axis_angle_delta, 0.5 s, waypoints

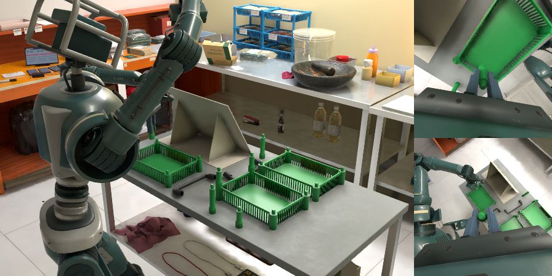R 391 137 1422, 2 57 -82, 100 -2 2, 18. L 332 412 1003, 0 0 -100, -63 -78 -1, 18. Base. Camera -93 -1318 1726, 33 86 -40, 93 -37 -1

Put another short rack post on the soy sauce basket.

right position: -0.1 0.0 0.0; gripper: 0.0
left position: 0.0 0.0 0.0; rotation: 0.69 -0.70 0.20 0.1; gripper: 0.0
base: 0.6 -2.7 -10.2
